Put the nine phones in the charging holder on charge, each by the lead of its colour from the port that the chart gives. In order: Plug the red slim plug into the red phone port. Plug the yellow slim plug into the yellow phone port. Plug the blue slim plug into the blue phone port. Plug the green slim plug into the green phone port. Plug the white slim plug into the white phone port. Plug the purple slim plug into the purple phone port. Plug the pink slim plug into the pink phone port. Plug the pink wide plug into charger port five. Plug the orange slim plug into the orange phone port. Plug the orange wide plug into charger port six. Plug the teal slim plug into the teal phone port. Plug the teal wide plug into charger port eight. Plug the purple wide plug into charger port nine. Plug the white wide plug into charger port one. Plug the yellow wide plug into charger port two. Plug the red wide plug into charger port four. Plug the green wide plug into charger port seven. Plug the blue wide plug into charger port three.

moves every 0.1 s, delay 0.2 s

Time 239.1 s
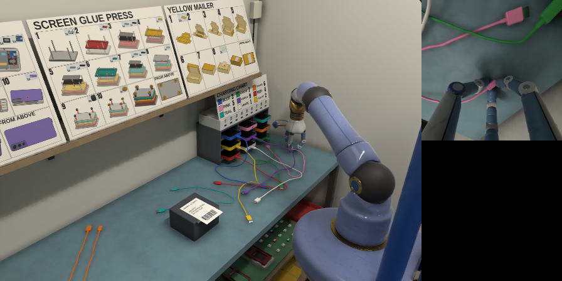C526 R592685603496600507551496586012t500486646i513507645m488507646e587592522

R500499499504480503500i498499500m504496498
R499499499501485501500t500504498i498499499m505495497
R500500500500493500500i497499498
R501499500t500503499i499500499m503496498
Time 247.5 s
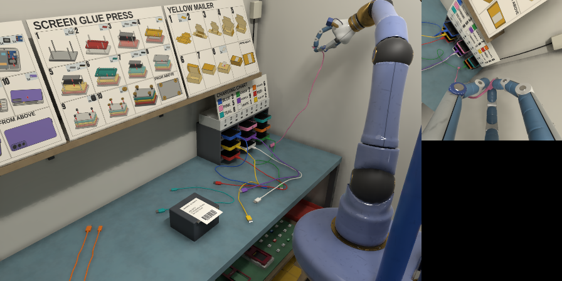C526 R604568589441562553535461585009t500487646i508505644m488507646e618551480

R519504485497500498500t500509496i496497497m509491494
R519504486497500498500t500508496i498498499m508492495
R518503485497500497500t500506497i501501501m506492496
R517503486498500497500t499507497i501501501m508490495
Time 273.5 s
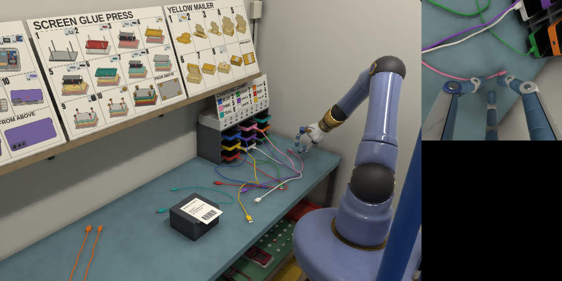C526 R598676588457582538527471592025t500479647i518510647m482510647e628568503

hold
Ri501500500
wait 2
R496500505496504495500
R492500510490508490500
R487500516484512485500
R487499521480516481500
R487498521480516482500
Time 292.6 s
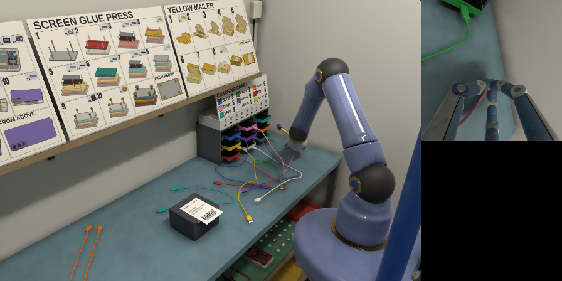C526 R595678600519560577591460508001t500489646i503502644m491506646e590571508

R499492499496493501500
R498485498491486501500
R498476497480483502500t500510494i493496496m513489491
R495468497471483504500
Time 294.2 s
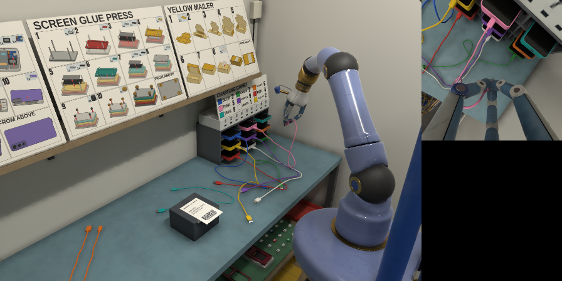C526 R578643592468594514556507582000t500489646i503501645m491506646e595566503

R485492498494513532500
R484494498492516535500
R484497499490515536500
R482499501488513536500
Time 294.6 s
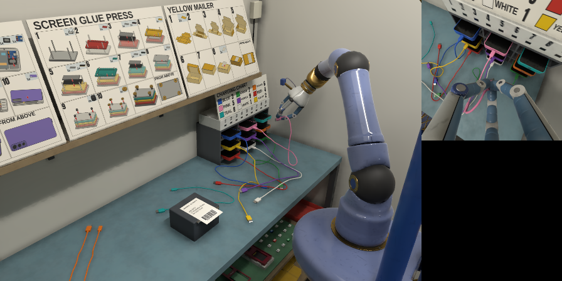C526 R570638591432572516559540570000t500489646i503501645m491506646e604565504

R477504506487510537500m513487490
R473510512488508537500
R474514516492506532500
R476516517496504525500
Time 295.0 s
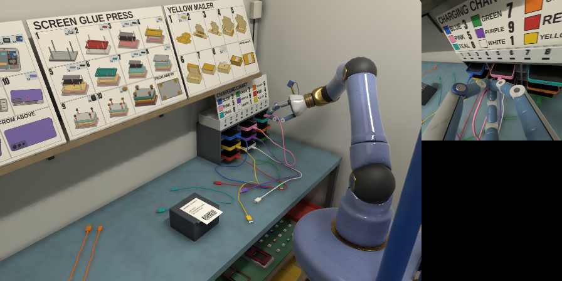C526 R559639594407530520536578552000t500489646i503501645m491506646e612575513

R481514515499503518500
R486511511499502512500
R492506505499502506500
hold
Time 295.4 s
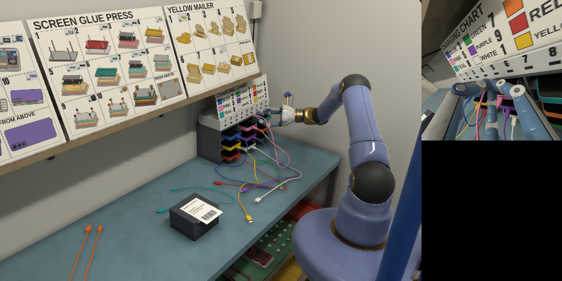C526 R550644600403504523514587548000t500489646i503501645m491506646e615589522

R500501500
hold
Rm513486489
hold
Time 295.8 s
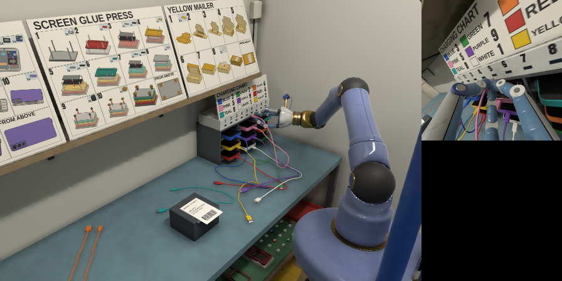C526 R550644601403502524513587547000t500489646i503501645m491506646e614590523

hold
hold
R496501501499500501500
R492501502498500501500
R492501503498500501500
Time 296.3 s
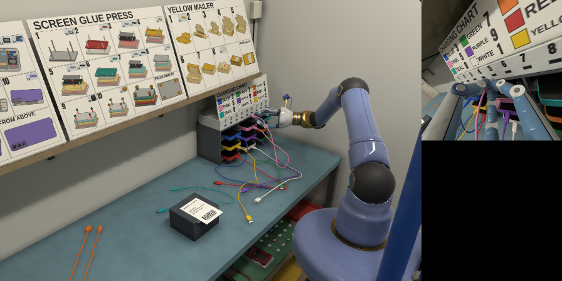C526 R550644601403502524513587547000t500489646i503501645m491506646e614591523

R494500504
hold
hold
hold
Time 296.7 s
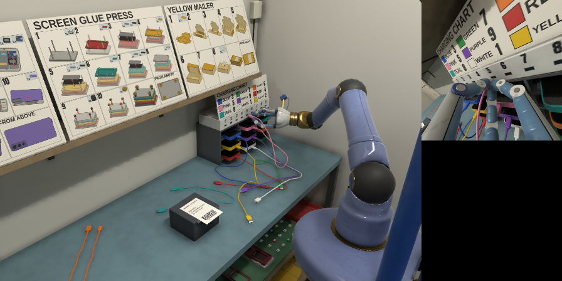C526 R546645603403501524512588545000t500489646i503501645m491506646e613592524

hold
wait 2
R499500501499499499500t501514492i493496496m516485487
R497499502499498499500t501515491i493496495m516484486
R497499502t501515491m517484486
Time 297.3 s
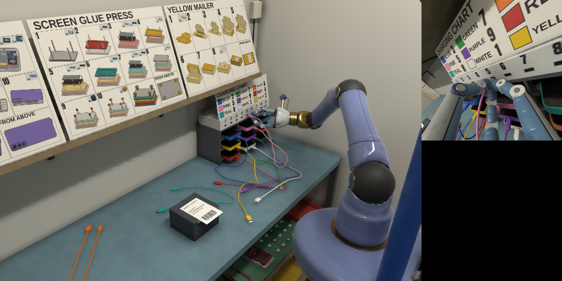C526 R546645603403502523512589545000t500489646i503501645m491506646e613592524

R498500502
R498500502t501515492
R498499502
hold
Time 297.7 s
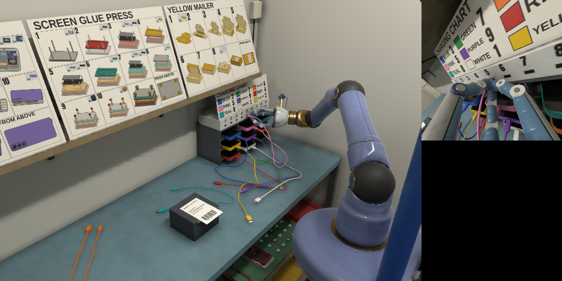C526 R546645603403502522512589545000t500490646i502501644m491506646e612593525

hold
hold
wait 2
R499500500
R500500500t501514492i494497497m515484487
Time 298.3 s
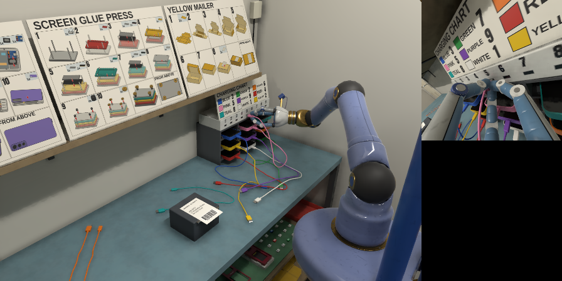C526 R546645604403502522512589545000t500490646i502501644m491505646e612594525

hold
R500500501
R499500502t501514492m515485487
R498500502i495497497m515485488
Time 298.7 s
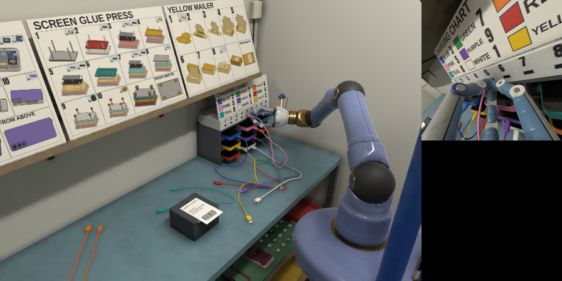C526 R546645604403502522512589545000t500490646i502501645m491505646e612594525

hold
Rt501513493m514485488
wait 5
R497500501t501514491i494497496m515485487
R496500501
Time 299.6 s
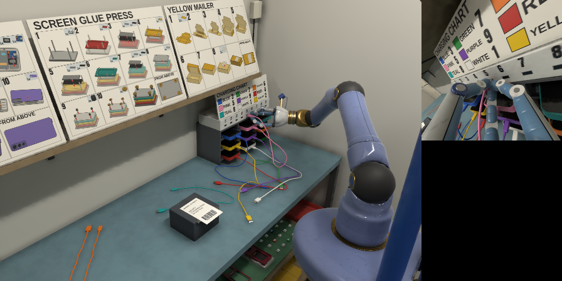C526 R546645604403502522512589545000t500489646i503501645m491505646e612594525

R495500501
R494500502
hold
hold
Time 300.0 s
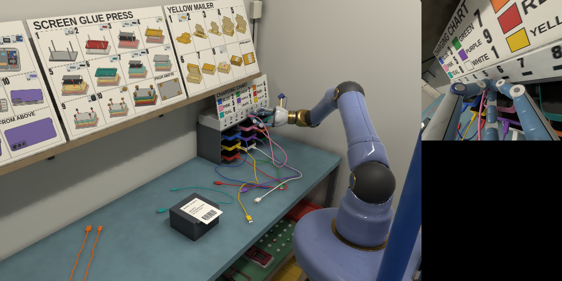C526 R545645605403502522512589545000t500489645i502501644m492505645e612594525

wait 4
R494500500
R494500499
R493499499
Rt501514493m515484488
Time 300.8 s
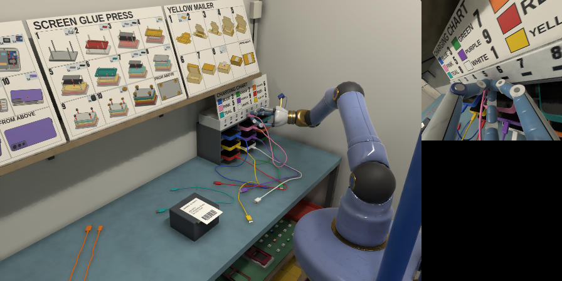C526 R545645604403502522512589545000t500490645i502501644m492505645e612594525

R493500499
hold
hold
Rt501515492
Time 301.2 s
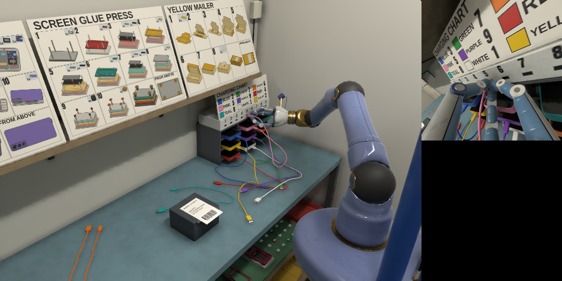C526 R545645604403502522512589545000t500489645i503501644m491505645e612594525

hold
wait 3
R494500500t501520488i488494492m521482481
R493500501t501521487i487493491m523481480
Rt501521487i486493491m523480479
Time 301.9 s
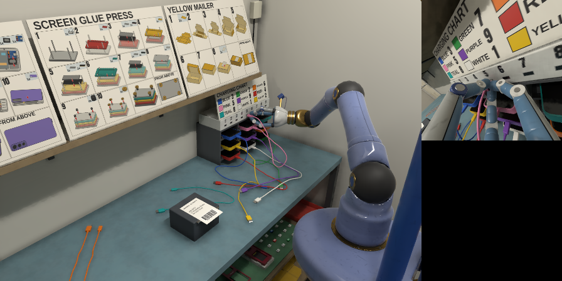C526 R545645604403502523512589545000t500490645i502501644m491505645e612594525

R492500501t501521487
R491500502t501521487i487493491
Rt501521487
R492500501t501521487i487493492
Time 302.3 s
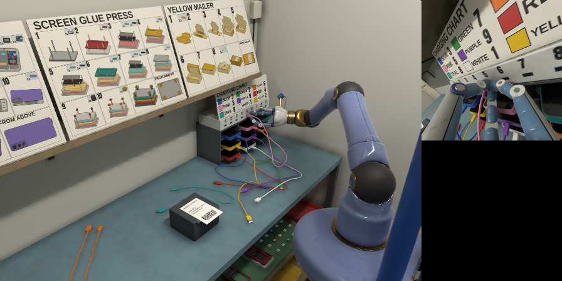C526 R544645605403502523512589545000t500490645i502501644m491505645e612594525

Rt501521487
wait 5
R493500501t501521487i488493492m523480478
R492500501t501521487
R491500501t501521487i488494492
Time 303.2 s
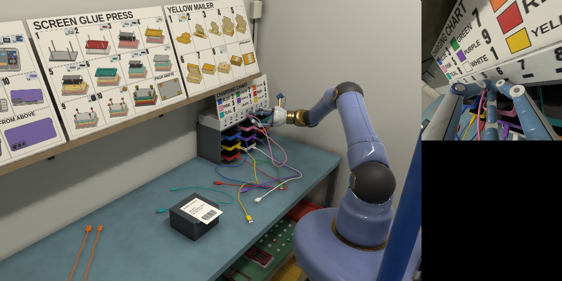C526 R544645605403502523512589545000t500490645i502501644m491505645e611595525

R490499502t501521486
Rt501521487i489494493
Rt500519490i482490485m524487484
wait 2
R491500501
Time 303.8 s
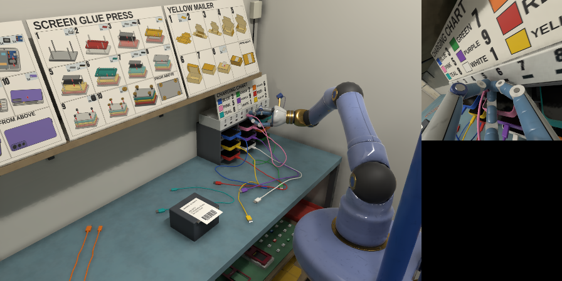C526 R544645605403502523512589545000t500491645i501501643m491506645e611595525

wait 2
R495500500
R499500500t500514492i486492489m518489488
R499500500t500505498i495497497m506496497
Rt500499500i501500500m499500500
R498500500t500499500i501501500
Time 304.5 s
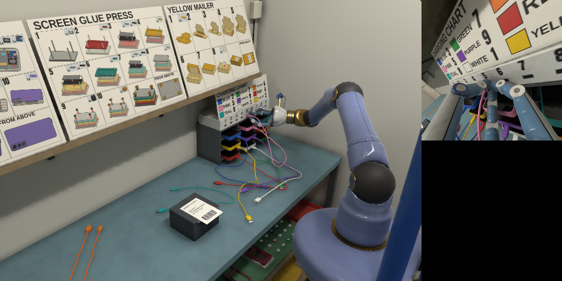C526 R544645605403502522512589545000t500490646i501501644m491507646e611595525

Rt500498500i502501500m499500500
Rt500498499i502501500m499501499
Rt500494500i508504501m495502500
Rt500494500i512507502m493503500
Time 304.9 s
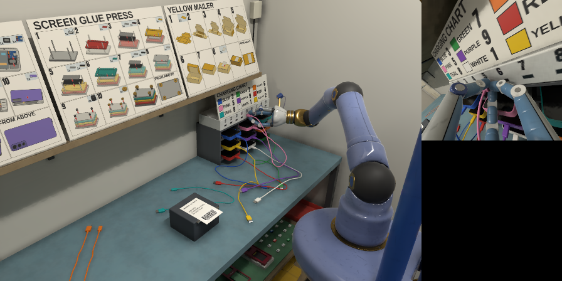C526 R544645605403502522512589545004t500487646i503502644m489508646e611595525

Rt500496501m495501501
Ri507504502m499500500
Ri507504503
Ri507504504m500499500
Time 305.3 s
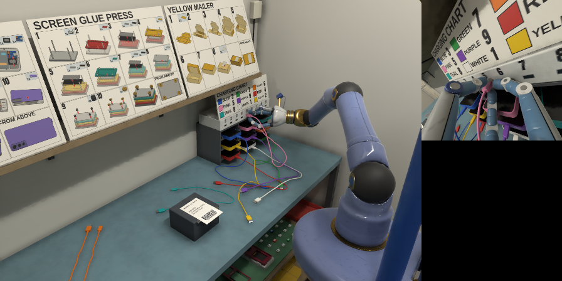C526 R544645605403502522512589545017t500482646i511506644m484510646e611595525

Ri508504504
Ri509505504
Ri510505504
R500500501t500497500i513507504m498502500
R503500501i515508505
R507500500i515508505
R511499499i514508504
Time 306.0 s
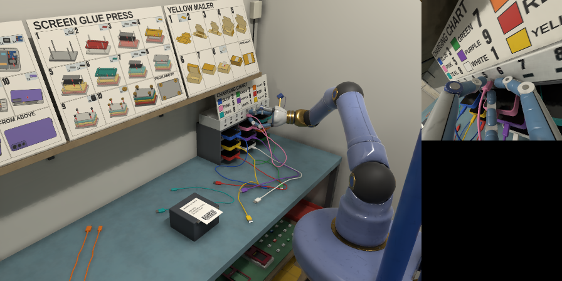C526 R545645605403502522512589545022t500480647i515509645m483510646e612595525

R514499498
R513500497i505503501
R511500497i494497498
Ri491495498
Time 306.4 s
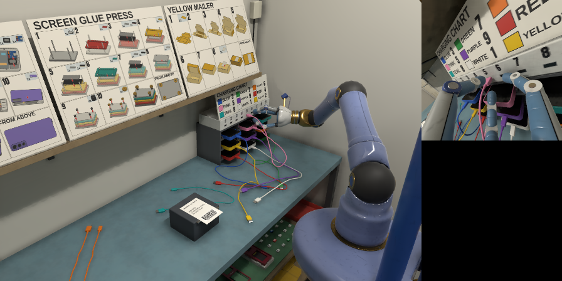C526 R550645604403502523512589545034t500479647i528516649m482511646e615594524

R502499500i492496498
hold
Ri498499499
hold
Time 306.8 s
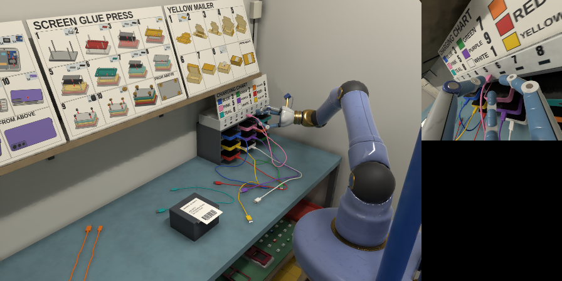C526 R552644604403502522512589545027t500479647i519511647m482511646e615593524

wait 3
R511497498
R523493494501500498500
R530485486509502491500
R530477479517504483500
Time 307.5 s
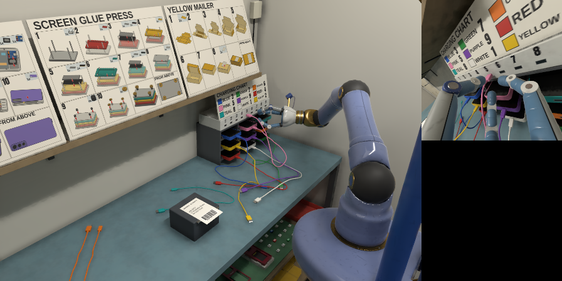C526 R557643602403503523513588545027t500479647i519511647m482511646e618591523

R523472475521503476500
R513472474523502472500
R506475474522500469500
R501479473520498468500
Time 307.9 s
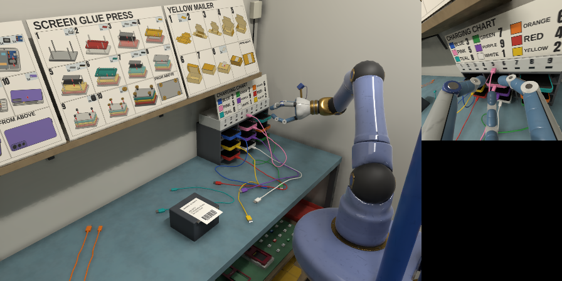C526 R567633593409527532542562567027t500479647i519511647m482511646e616568506

R492487473516496467500
R485496472512495467500t500503500i498498500m502499500
R481501471509493467500t500505500i496497500m503498500
R479502471506492467500i496498500m503498500
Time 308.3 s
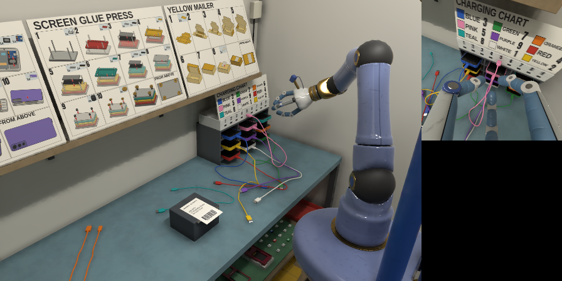C526 R565628581429558539558518579026t500479647i518510647m482511646e607552484

R479503473503491468500t500502499i497499499m502499499
R479503474500489469500t500505498i493496497m507496497
R481503478498489473500t500501500i499499500m500499500
R485503482496491479500t500503499i496498498m503498499
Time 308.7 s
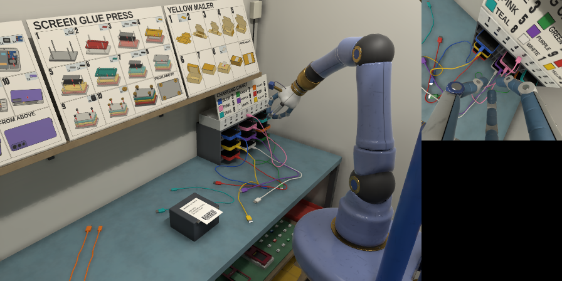C526 R556630568457583535547488588015t500485646i513508646m486508645e599547472

R489502486495493484500t500498501i502502501m498501502
R492502490496494489500
R495502495498497494500
hold
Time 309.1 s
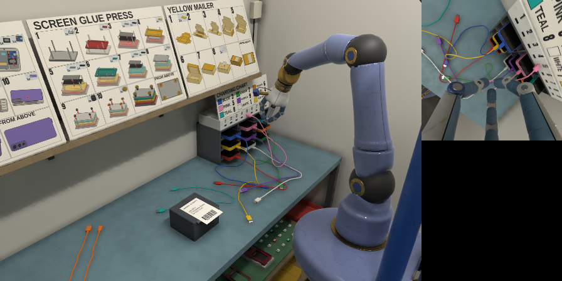C526 R551631562475593526532483593014t500485646i513508646m486508646e595548472

R500500499i501500501
hold
hold
B500503500
B500510500
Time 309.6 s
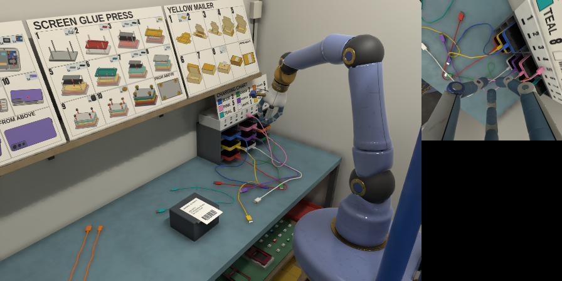C526 R551631561477594525531482593016t500484646i514508647m486508647e594548472

B500517500
B500523501
B500530501
B500536500
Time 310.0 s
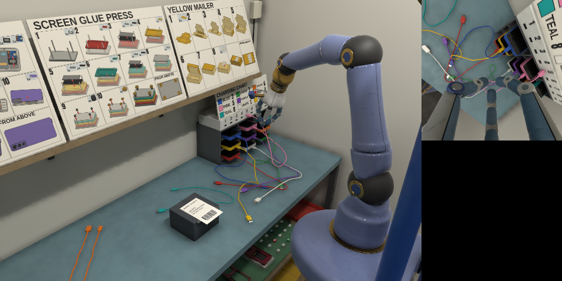C526 R546631556477594525531483593016t500484646i514508647m486508647e589548467

B500541500
B500545501
B500549501
B500552501
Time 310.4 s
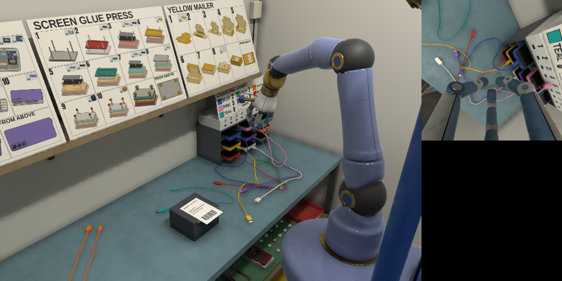C526 R536631545477594525531483593016t500484646i514508647m486508647e578548454

B499555501
B499556501
B500556501
B500555501
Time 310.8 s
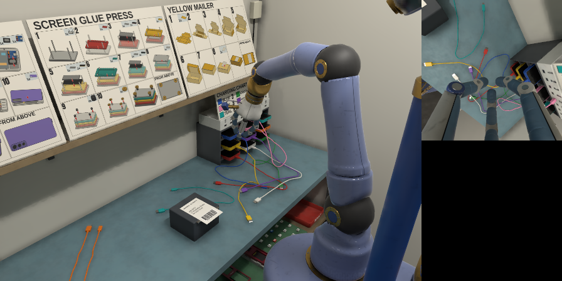C526 R520631527477594525531483594016t500484646i514508647m486508647e562548436

B500553501
B500551501
B500548501
B500544501
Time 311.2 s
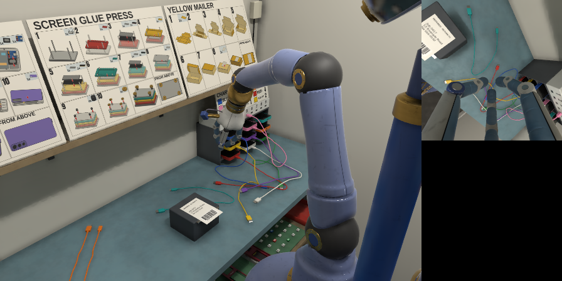C526 R504631508477594525530482594016t500484646i514508647m486508647e546548418

B500538500
B500533500
B500527501
B500520501
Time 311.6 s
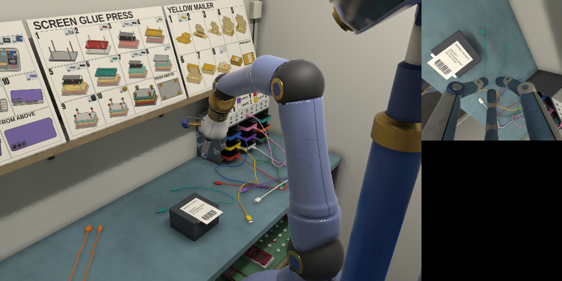C526 R491631494477594525530482594016t500484646i514508647m486508647e534548405

B500514500
hold
hold
hold
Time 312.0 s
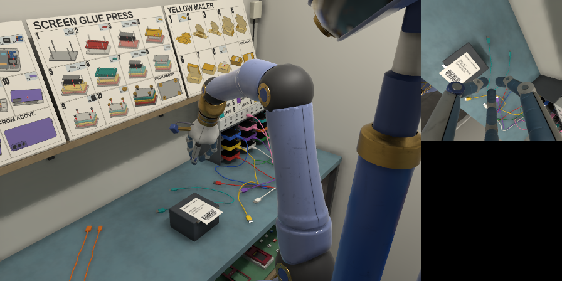C526 R486631488477594525530482594016t500484646i514508647m486508647e530548400

hold
R490504494499502499500
R479510488499505499500
R467515481498507498500
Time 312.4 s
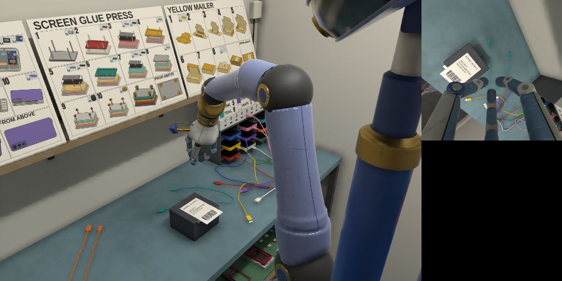C526 R486631488477594525531483594016t500484646i514508647m486508647e530548400

R459519476497509498500
R456521475497509498500
R455520474498509498500
R455520474497510498500
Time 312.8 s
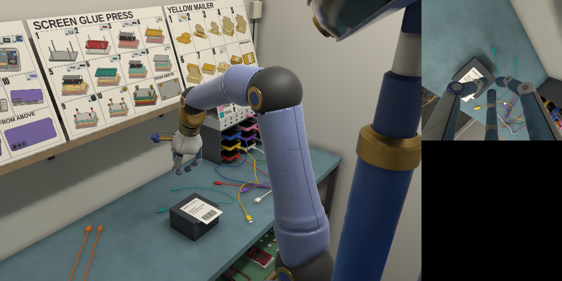C526 R470639479482596524541485590016t500484646i514508647m486508647e522550401

R455521474497510498500
R455522476497509498500
R455523477498508499500
R455527481499506500500
